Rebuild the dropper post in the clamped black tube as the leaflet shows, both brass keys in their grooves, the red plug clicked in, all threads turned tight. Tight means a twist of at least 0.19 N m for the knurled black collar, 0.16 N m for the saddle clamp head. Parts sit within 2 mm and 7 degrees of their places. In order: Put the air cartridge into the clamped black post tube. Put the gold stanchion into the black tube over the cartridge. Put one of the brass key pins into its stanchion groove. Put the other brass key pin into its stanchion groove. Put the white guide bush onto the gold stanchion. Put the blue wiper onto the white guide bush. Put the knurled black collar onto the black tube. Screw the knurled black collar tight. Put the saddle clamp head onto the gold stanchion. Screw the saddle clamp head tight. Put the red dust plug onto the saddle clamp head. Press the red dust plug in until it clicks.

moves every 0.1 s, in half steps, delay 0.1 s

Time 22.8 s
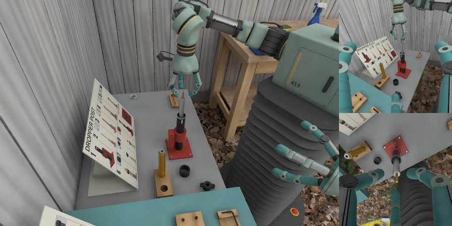C541 R515614412499600499579501562047t500468646i528516647m473516647e521566482 L575603334433507574566461564142t500582647i571459647m429459647e658651307

R459550400481500531500
R454580389485500522500
R451592387493500510500
R450594384503498492500
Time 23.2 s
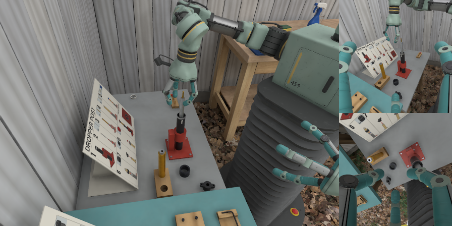C541 R508618398485598491577518561047t500468646i528516647m473516647e518569474 L575603334433507574566461564142t500582647i571459647m429459647e658651307

R448596388513500480500
R455592399517500475500
R462588417517500475500
R477576445511500483500
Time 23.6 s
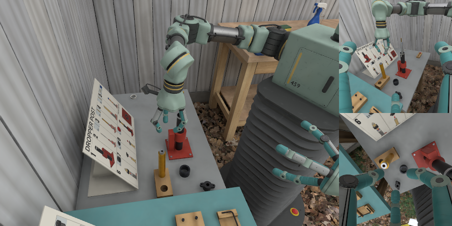C541 R500634380492600495578509562047t500468646i528516647m473516647e517577453 L575603334433507574566461564142t500582647i571459647m429459647e658651307

R487562472
R496538492502500497500
hold
hold
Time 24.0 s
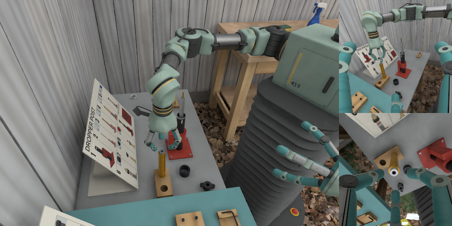C541 R497644373500600501578500562047t500468646i528516647m473516647e518582440 L575603334433507574566461564142t500582647i571459647m429459647e658651307

hold
hold
R501514498
R502532497497500501500
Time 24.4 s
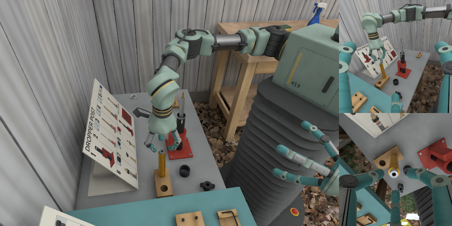C541 R497646373500600501578499562047t500468646i528516647m473516647e519583440 L575603334433507574566461564142t500582647i571459647m429459647e658651307

R502558497
R501578498
R502590501
R502592501
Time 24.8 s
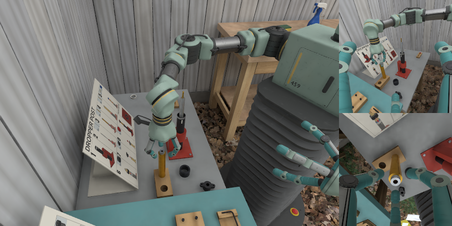C541 R497655372500600500578500562047t500468646i528516647m473516647e518588440 L575603334433507574566461564142t500582647i571459647m429459647e658651307

R502578501
R502560501
R502536504
hold
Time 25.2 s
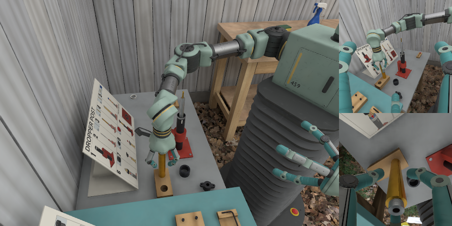C541 R497667372500600500578500562047t500468646i528516647m473516647e519596439 L575603334433507574566461564142t500582647i571459647m429459647e658651307

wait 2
R502498501
hold
Rt500504500i496498500m504497500
hold
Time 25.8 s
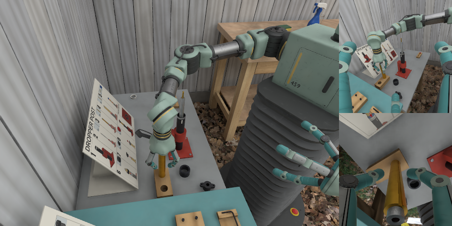C541 R497669372500600500578500562047t500468646i528516647m473515647e519598439 L575603334433507574566461564142t500582647i571459647m429459647e658651307

Rt500504500i496498500m505497500
Rt500504500i496498500m505498500
Rt500504500i496498500m505498500
Rt500504500i496498500m505498500
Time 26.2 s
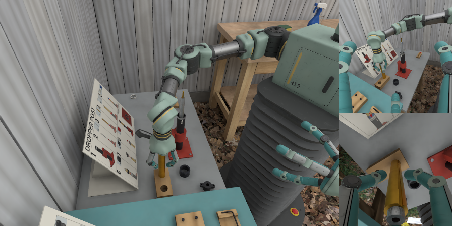C541 R497669372500600500578500562035t500474646i523513647m479512647e519598439 L575603334433507574566461564142t500582647i571459647m429459647e658651307

Rt500504500i496498500m505497500
Rt500504500i496498500m505497500
Rt500504500i496497500m505497500
Rt500504500i498499500m501499500
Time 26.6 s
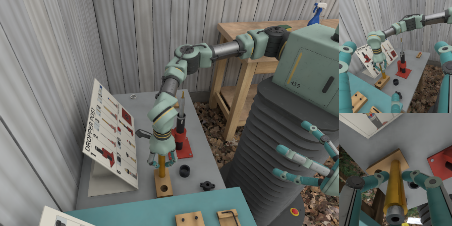C541 R497669372500600500578500562024t500479647i518511647m484509647e519598439 L575603334433507574566461564142t500582647i571459647m429459647e658651307

Rt500503499i496497498m505497497
R501498503t500507496i489494494m511493493
Rt500512494i484490491m517490490
Ri484491491
R502488501
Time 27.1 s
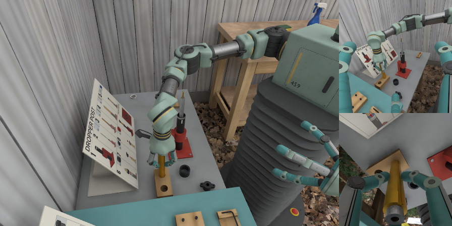C541 R497669372500600500578500562022t500480646i517510646m485508646e519598439 L575603334433507574566461564142t500582647i571459647m429459647e658651307

R503472502
R503454502
R502440504
R504426508500504500500
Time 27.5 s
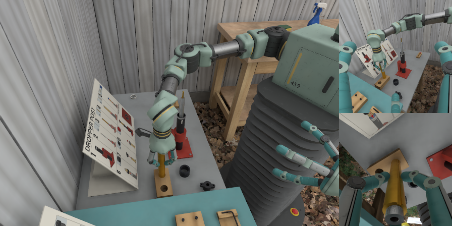C541 R497666372500600500578500562021t500480646i517510646m486508646e519596439 L575603334433507574566461564142t500582647i571459647m429459647e658651307

R507410514500508500500
R512394525500514500500
R517378536500520500500
R520370542500524500500
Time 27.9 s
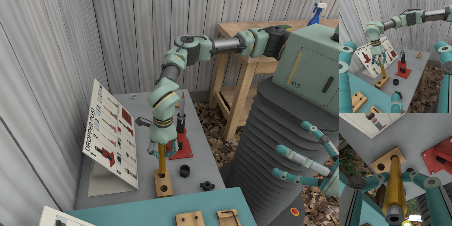C541 R497654374500600500580500559021t500480646i517510646m486508646e518588442 L575603334433507574566461564142t500582647i571459647m429459647e658651307

R524366547500526500500
R524364547501528498500
R522364549501528498500
R524364547501528498500
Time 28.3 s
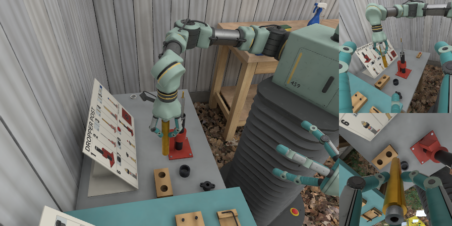C541 R500634380499600499588501548021t500480646i517510646m486508646e517576450 L575603334433507574566461564142t500582647i571459647m429459647e658651307

R522364549500526500500
R527364552500528500500
R529366561500528500500
R536368572501530498500
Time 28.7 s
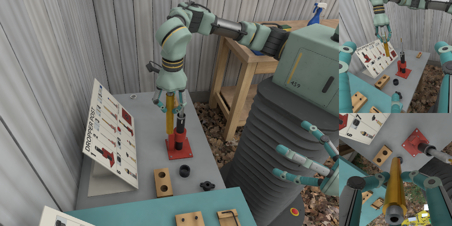C541 R503615387500600500593501536021t500480646i517510646m486508646e519563457 L575603334433507574566461564142t500582647i571459647m429459647e658651307

R542374588501530498500
R546382599501530498500
R549396603500530500500
R542422591500524500500
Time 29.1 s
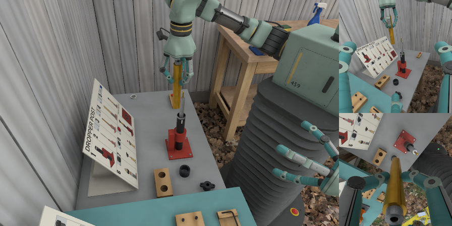C541 R510592400500600500598500518021t500480646i517510646m486508646e523552467 L575603334433507574566461564142t500582647i571459647m429459647e658651307

R533460568501518498500e511492551
R520488542501510498500
R510502521
R504502508
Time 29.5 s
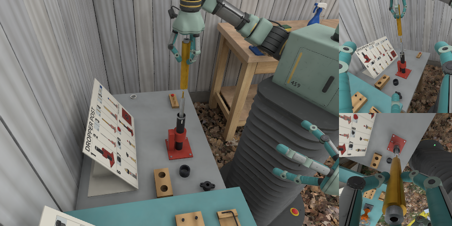C541 R515583412500600499600500507021t500480646i517510646m486508646e526548478 L575603334433507574566461564142t500582647i571459647m429459647e658651307

hold
hold
R504510501502502501500
R504524501502502504500
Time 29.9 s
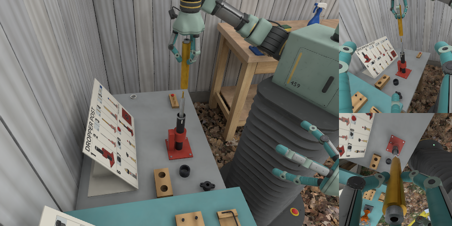C541 R515584413500600500600500506021t500480646i517510646m486508646e526549479 L575603334433507574566461564142t500582647i571459647m429459647e658651307

R503544499
R503552499501500506500t500513494i485491492m515492492
R502548501
R503538502
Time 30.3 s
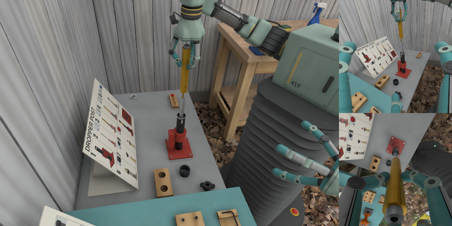C541 R516588413499600501600501505021t500480646i517510646m486508646e525552479 L575603334433507574566461564142t500582647i571459647m429459647e658651307

R503528502
R504522501
R503518499
R502516501
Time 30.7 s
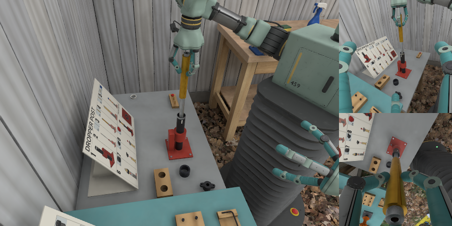C541 R516596413497600501600503505021t500480646i517509646m486509646e523556480 L575603334433507574566461564142t500582647i571459647m429459647e658651307

R502510501
hold
hold
hold
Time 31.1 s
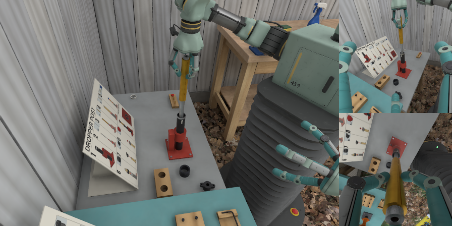C541 R516598413497600501600503505021t500480646i517509646m486509646e523558481 L575603334433507574566461564142t500582647i571459647m429459647e658651307

R503514502m514491492
R502532501
R502562501
R502582501
